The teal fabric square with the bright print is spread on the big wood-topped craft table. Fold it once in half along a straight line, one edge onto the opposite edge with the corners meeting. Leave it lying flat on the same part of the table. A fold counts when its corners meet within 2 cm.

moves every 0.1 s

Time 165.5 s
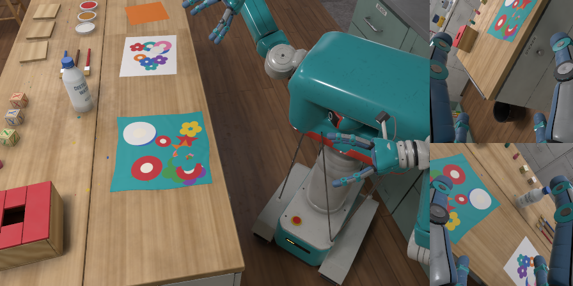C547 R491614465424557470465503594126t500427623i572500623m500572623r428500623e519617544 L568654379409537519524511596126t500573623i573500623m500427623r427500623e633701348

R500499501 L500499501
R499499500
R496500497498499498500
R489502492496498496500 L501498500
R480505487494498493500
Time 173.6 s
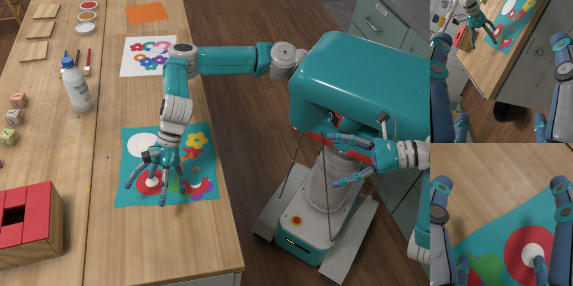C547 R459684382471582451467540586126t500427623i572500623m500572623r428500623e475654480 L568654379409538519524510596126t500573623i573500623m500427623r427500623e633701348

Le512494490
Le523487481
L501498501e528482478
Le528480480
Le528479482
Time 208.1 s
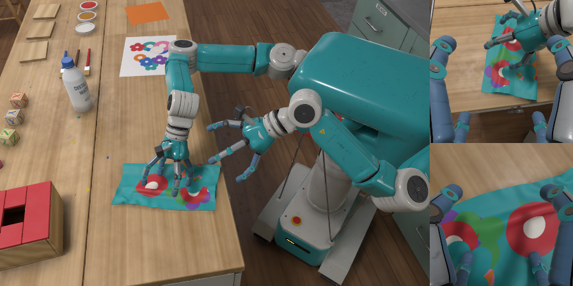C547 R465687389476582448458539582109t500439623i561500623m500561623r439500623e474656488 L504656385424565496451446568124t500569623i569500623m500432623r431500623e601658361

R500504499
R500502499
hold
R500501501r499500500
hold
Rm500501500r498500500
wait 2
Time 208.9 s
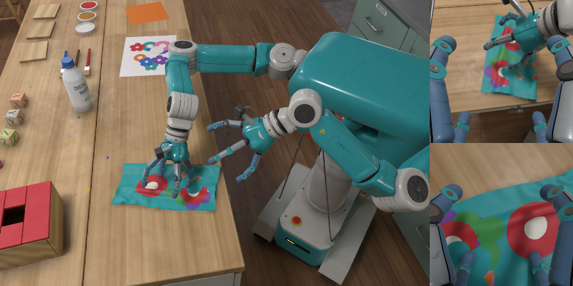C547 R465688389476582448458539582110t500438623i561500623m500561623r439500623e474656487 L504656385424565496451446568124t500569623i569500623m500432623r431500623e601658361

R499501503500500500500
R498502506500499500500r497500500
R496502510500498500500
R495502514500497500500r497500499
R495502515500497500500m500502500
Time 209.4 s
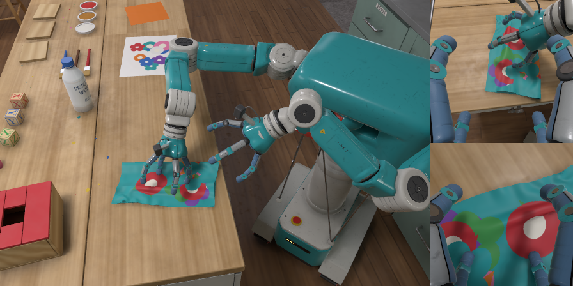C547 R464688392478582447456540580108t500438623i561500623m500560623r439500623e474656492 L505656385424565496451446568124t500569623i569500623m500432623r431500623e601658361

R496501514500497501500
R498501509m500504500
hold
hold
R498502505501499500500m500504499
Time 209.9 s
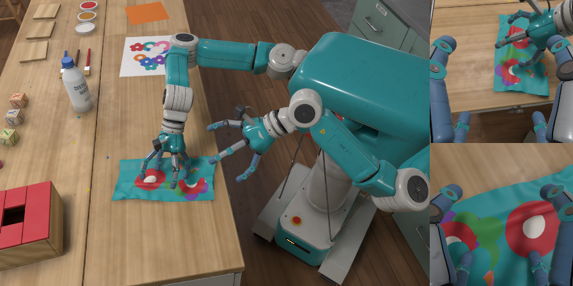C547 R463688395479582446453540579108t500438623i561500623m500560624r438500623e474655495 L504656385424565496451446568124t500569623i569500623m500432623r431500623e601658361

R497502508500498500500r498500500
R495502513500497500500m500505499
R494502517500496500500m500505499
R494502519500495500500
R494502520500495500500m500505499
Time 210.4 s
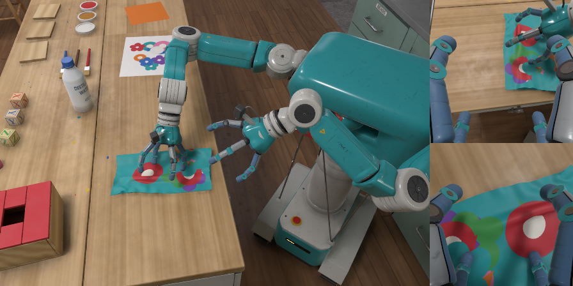C547 R460688403483582445448540576109t500438623i561500623m500561624r438500623e476653502 L505656385424565496451446568124t500569623i569500623m500432623r431500623e601658361

R494502518501496500500
R495502514501497500500m500506499
R497502510500498500500
R498502507
R499502504500499500500m500505498
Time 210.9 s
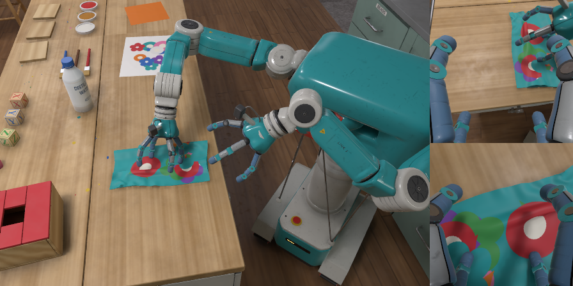C547 R459688408485582444445540573110t500438623i561500623m500562623r438500623e477651508 L505656385424565496451446568124t500569623i569500623m500432623r431500623e601658361

hold
Rr499500500
hold
R500501501
R500495501m500503500
R500486502500501500500
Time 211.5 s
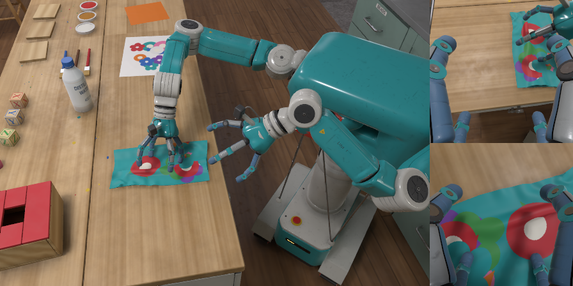C547 R459687408486582445445540573113t500438623i561500623m500565622r438500623e477651508 L504656385424565496451446568124t500569623i569500623m500432623r431500623e601658361

R500472503m500500501
R501461504m500497501r501500500
R502458506m500496501
R502459508
R503459511
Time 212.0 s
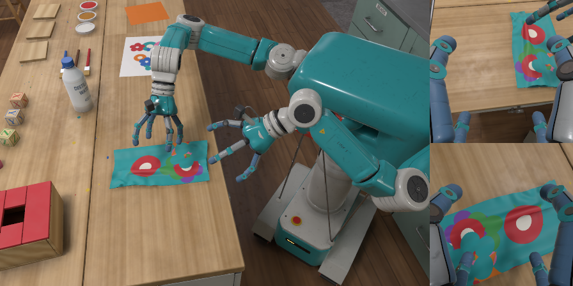C547 R459667411485582445446540574111t500438623i561500623m500562623r438500623e478646508 L504656385424565496451446568124t500569623i569500623m500432623r431500623e601658361

R504460513
R504465514
R503472513
R502484508
hold
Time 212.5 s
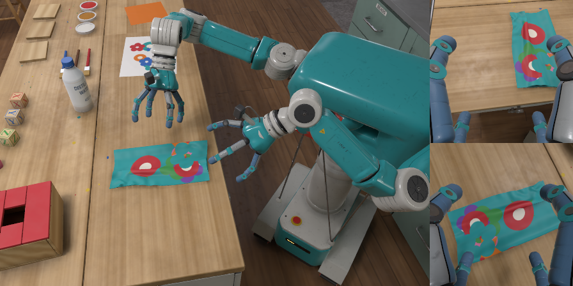C547 R461654416485582445446540574111t500438623i561500623m500562623r438500623e480641510 L504656385424565496451446568124t500569623i569500623m500432623r431500623e601658361

hold
hold
hold
hold
hold
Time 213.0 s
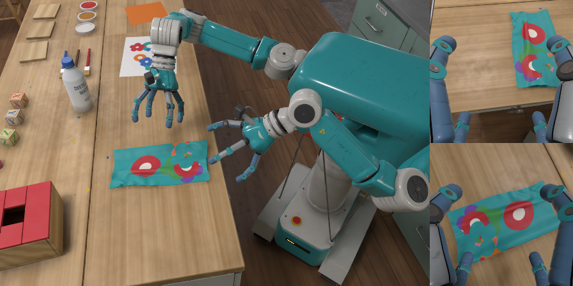C547 R461654416485582445446540574111t500438623i561500623m500562623r438500623e480641510 L504656385424565496451446568124t500569623i569500623m500432623r431500623e601658361

hold
hold
hold
hold
hold
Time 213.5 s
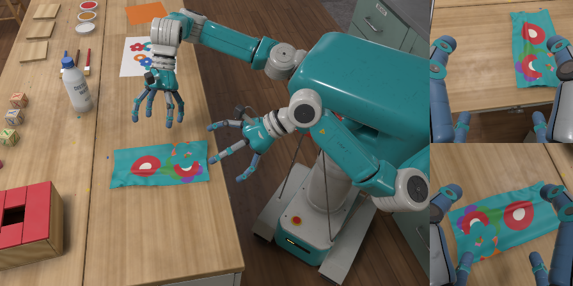C547 R461654416485582445446540574111t500438623i561500623m500562623r438500623e479641510 L504656385424565496451446568124t500569623i569500623m500432623r431500623e601658361

done
